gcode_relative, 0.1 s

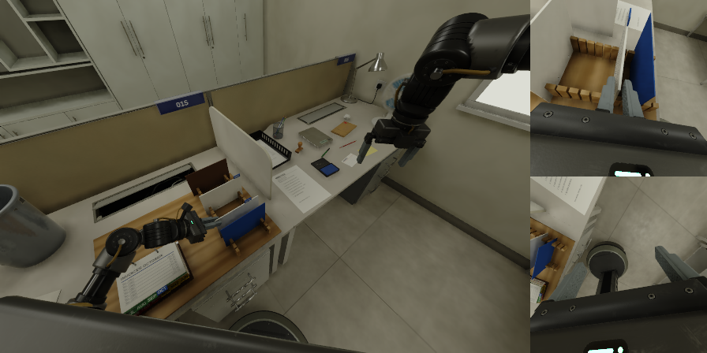R 569 -286 428, 0 0 -100, 0 -100 0, 110. L 458 243 148, 59 -61 -53, -72 -70 0, 13. Base. Camera 130 10 776, 69 8 -72, 12 -99 0

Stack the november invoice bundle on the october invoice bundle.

T2 G91 G1 X1.1 Y-0.7 Z0.2
